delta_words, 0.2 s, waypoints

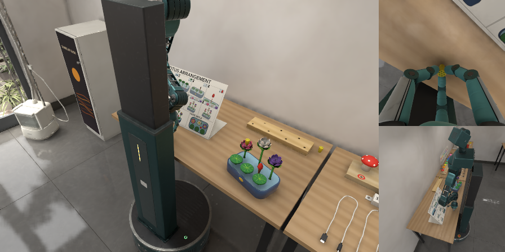R -100 809 1006, 0 100 0, 83 0 -55, 14, tips 0 -15 153, 13 7 152, -13 8 153. Base. Camera 845, 1 61 80, 100 -1 0

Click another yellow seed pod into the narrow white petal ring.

R up 1 close 3t500523486i472484479m529483478
